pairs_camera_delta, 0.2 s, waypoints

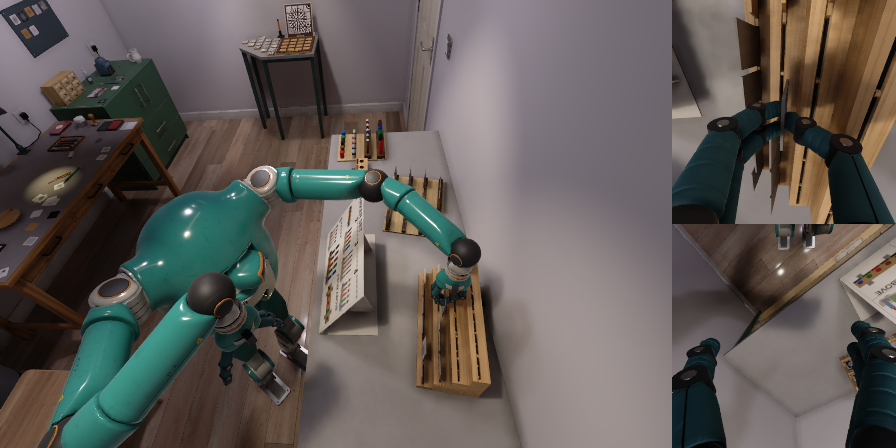R -174 264 685, 9 65 75, 61 -63 47, 126, tips 0 -75 146, 12 74 147, -12 74 147. L 323 224 960, 5 65 76, 98 11 -16, 0, tips 0 7 144, 12 -7 146, -12 -7 146. Base. Camera 1041, -8 -65 -76

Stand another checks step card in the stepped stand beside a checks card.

R: position x=+0 y=+0 z=+0 | L: position x=-5 y=+3 z=+6 rotation rx=+0.3 ry=-0.7 rz=-0.1 thumb thumb_x=+0 thumb_y=-26 thumb_z=-16 index index_x=+0 index_y=+23 index_z=-13 middle middle_x=+0 middle_y=+23 middle_z=-13 | base forward=+0 left=+0 turn_left=+0.0
